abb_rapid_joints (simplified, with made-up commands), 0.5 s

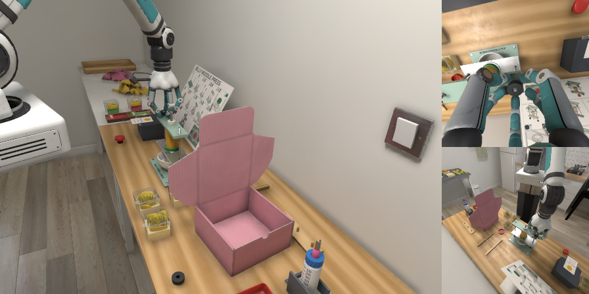R joints -21 41 97 1 42 11, 585 201 204, 0 1 -100, 99 15 0, 38, tips 0 -27 146, 26 -8 146, 16 22 146, -16 22 146, -26 -9 147. Torso joints 822. Base. Camera 1 -688 606, 62 63 -46, 72 -69 3
MoveAbsJ [-20.6,40.8,97.3,0.7,41.9,11.3], v10, fine, tool0;
g_MoveTo 38.1;
Set_thumb [0.0,-27.1,146.1];
Set_index [25.7,-8.4,146.3];
Set_middle [15.8,22.3,146.2];
Set_ring [-15.7,21.7,146.2];
Set_little [-26.2,-8.7,147.0];
Set_torso [822.4];
Set_base [0.0,0.0,0.0];

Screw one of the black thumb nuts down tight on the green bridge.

MoveAbsJ [-20.7,40.8,97.2,0.6,41.8,-49.1], v10, fine, tool0;
g_MoveTo 38.0;
Set_thumb [0.0,-27.2,146.1];
Set_index [25.1,-8.5,146.4];
Set_middle [15.8,22.1,147.0];
Set_ring [-15.2,21.4,146.1];
Set_little [-26.0,-8.6,147.0];
